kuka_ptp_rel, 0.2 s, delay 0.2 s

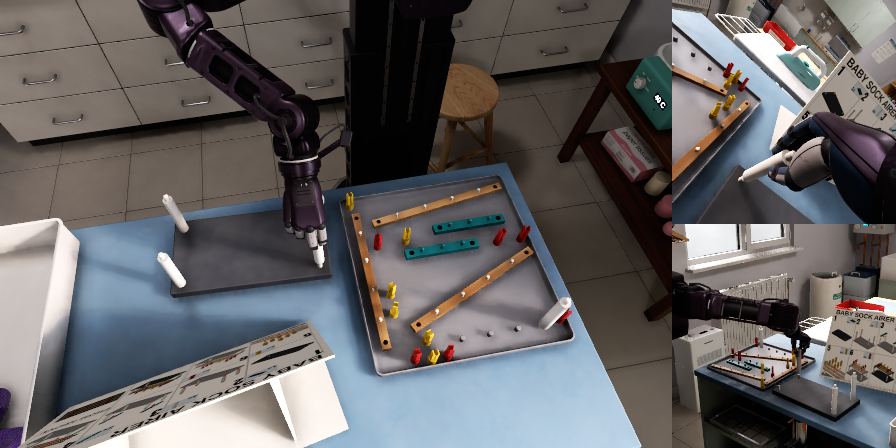R joints 84 74 -106 118 40 -50 67, 472 -292 136, 3 -1 -100, 100 -4 3, 11, tips 13 26 104, 20 50 105, 6 50 105, -8 35 48, -18 35 43. Torso joints 771. Base. Camera 879 -307 809, -53 7 -84, 17 99 -3

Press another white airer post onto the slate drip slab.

PTP_REL {A1 -0.82, A2 -0.24, A3 -0.10, A4 -0.36, A5 -0.98, A6 0.49, A7 0.67}
GRIP(0.0)
